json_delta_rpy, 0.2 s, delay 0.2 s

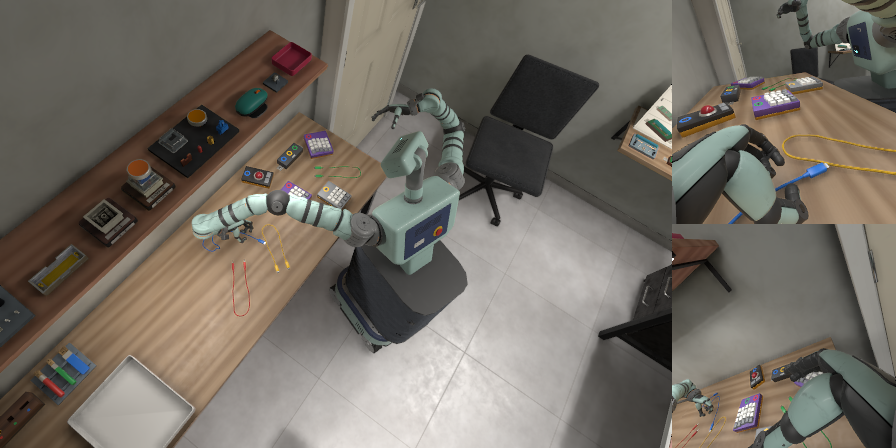R 439 -98 303, -27 92 -28, 94 18 -30, 81, tips 13 -10 103, 18 89 104, 3 90 105. L 400 546 37, -55 -29 -79, -47 88 0, 14, tips 14 -20 90, 14 -58 91, 6 -36 62. Base. Camera -274 808 1533, 32 -35 -88, -57 -81 12

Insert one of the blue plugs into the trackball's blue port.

{"left": {"position": {"x": -3.9, "y": -4.7, "z": -3.3}, "grip": 0.17, "thumb": {"thumb_x": 0.0, "thumb_y": -1.0, "thumb_z": -0.5}, "index": {"index_x": 0.0, "index_y": 1.6, "index_z": -0.4}}}
